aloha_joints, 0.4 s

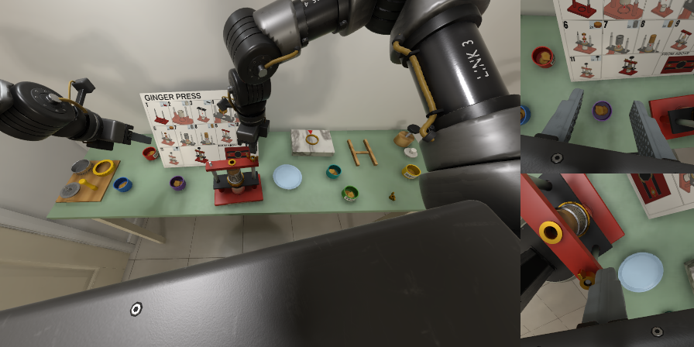R joints 112 9 -110 110 -68 16 -53, 460 -68 226, 0 0 -100, 89 -46 0, 0. L joints 120 50 -116 128 -56 -12 -39, 529 255 278, 48 -22 -85, -42 -91 0, 53. Torso joints 767. Base. Camera 117 -15 647, 51 -11 -85, -21 -98 0
[2.087, 0.868, -2.023, 2.231, -0.983, -0.208, -0.687, 0.48, 1.962, 0.158, -1.917, 1.912, -1.182, 0.276, -0.920, 0.00, 0.767, 0.000, 0.000, 0.000]

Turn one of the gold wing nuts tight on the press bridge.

[2.083, 0.875, -2.024, 2.232, -0.980, -0.211, -0.694, 0.48, 1.971, 0.188, -1.899, 2.063, -1.172, 0.235, -0.804, 0.00, 0.768, 0.000, 0.000, 0.000]
